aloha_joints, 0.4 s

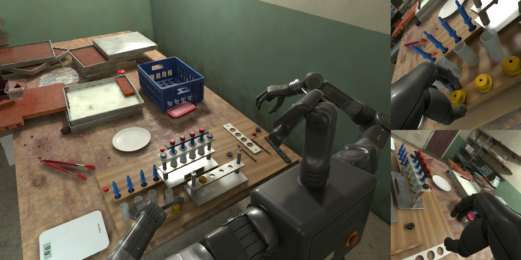R joints 75 78 -40 109 111 -59 -20, 501 -292 270, 23 25 -94, 63 70 34, 40, tips 14 20 124, 24 75 126, 6 75 125, -10 40 66, -21 39 59. L joints 26 97 -35 138 42 -49 66, 399 339 56, 2 0 -100, -100 0 -2, 29, tips 15 -25 124, 24 -69 126, 7 -69 126, -10 -40 64, -21 -39 58. Torso joints 152. Base. Camera -122 467 886, 66 -42 -62, -53 -85 1
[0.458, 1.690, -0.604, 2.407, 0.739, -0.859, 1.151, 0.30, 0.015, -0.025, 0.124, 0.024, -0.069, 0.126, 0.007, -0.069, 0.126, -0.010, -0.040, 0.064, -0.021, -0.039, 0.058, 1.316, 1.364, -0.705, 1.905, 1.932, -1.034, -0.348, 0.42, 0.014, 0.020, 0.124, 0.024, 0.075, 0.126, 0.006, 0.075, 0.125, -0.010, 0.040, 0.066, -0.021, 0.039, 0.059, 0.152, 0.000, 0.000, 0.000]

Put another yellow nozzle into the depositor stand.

[0.501, 1.753, -0.535, 2.434, 0.885, -0.877, 1.106, 0.13, 0.015, -0.033, 0.122, 0.024, -0.065, 0.125, 0.006, -0.062, 0.124, -0.010, -0.041, 0.060, -0.021, -0.040, 0.055, 1.316, 1.364, -0.705, 1.905, 1.932, -1.034, -0.348, 0.42, 0.015, 0.019, 0.124, 0.024, 0.074, 0.126, 0.006, 0.075, 0.125, -0.010, 0.040, 0.066, -0.021, 0.039, 0.059, 0.152, 0.000, 0.000, 0.000]
